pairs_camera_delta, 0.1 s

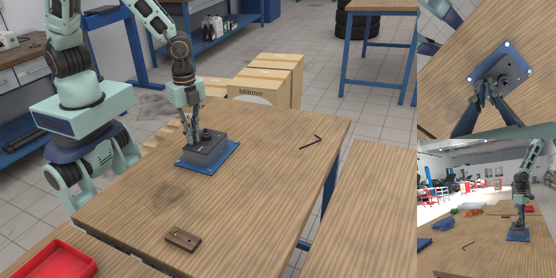R -49 -8 996, 10 84 53, 86 -34 39, 8. Base. Camera 1477, -11 -84 -53

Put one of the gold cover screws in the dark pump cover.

position x=+0 y=+2 z=+1 grip=-8 | base forward=+0 left=+0 turn_left=+0.0
